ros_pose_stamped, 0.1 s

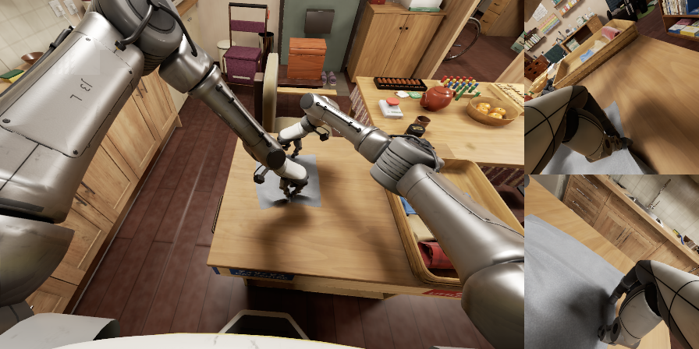R 743 -53 17, 0 2 -100, -5 100 2, 22, tips 14 24 134, 17 76 135, 7 47 80, -11 44 71. L 538 -67 43, 0 0 -100, -1 100 0, 0, tips 17 -41 134, 19 -54 135, 7 -48 68, -11 -47 61. Base. Camera 133 4 638, 63 4 -78, 7 -100 0
right_pose: {position: {x: 0.7429, y: -0.0529, z: 0.0168}, orientation: {x: -0.026, y: 1.000, z: 0.010, w: 0.001}}
right_gripper: {position: 0.0218}
right_thumb: {thumb_x: 0.0141, thumb_y: 0.0235, thumb_z: 0.1343}
right_index: {index_x: 0.0166, index_y: 0.0759, index_z: 0.1354}
right_middle: {middle_x: 0.0069, middle_y: 0.0471, middle_z: 0.0803}
right_ring: {ring_x: -0.0111, ring_y: 0.0438, ring_z: 0.0711}
left_pose: {position: {x: 0.5378, y: -0.0666, z: 0.0431}, orientation: {x: 0.003, y: -1.000, z: -0.001, w: 0.000}}
left_gripper: {position: 0.0000}
left_thumb: {thumb_x: 0.0169, thumb_y: -0.0409, thumb_z: 0.1344}
left_index: {index_x: 0.0186, index_y: -0.0537, index_z: 0.1351}
left_middle: {middle_x: 0.0070, middle_y: -0.0483, middle_z: 0.0678}
left_ring: {ring_x: -0.0108, ring_y: -0.0465, ring_z: 0.0606}
base: {forward: 0.0000, left: 0.0000, turn_left: 0.000}

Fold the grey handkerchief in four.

right_pose: {position: {x: 0.7424, y: -0.0522, z: 0.0143}, orientation: {x: -0.027, y: 1.000, z: 0.012, w: 0.001}}
right_gripper: {position: 0.0150}
right_thumb: {thumb_x: 0.0151, thumb_y: 0.0284, thumb_z: 0.1343}
right_index: {index_x: 0.0166, index_y: 0.0709, index_z: 0.1354}
right_middle: {middle_x: 0.0069, middle_y: 0.0472, middle_z: 0.0805}
right_ring: {ring_x: -0.0110, ring_y: 0.0435, ring_z: 0.0707}
left_pose: {position: {x: 0.5382, y: -0.0666, z: 0.0429}, orientation: {x: 0.003, y: -1.000, z: -0.001, w: 0.001}}
left_thumb: {thumb_x: 0.0219, thumb_y: -0.0786, thumb_z: 0.1144}
left_index: {index_x: 0.0255, index_y: -0.0183, index_z: 0.1139}
left_middle: {middle_x: 0.0070, middle_y: -0.0480, middle_z: 0.0678}
left_ring: {ring_x: -0.0108, ring_y: -0.0466, ring_z: 0.0606}
base: {forward: 0.0001, left: -0.0001, turn_left: 0.000}
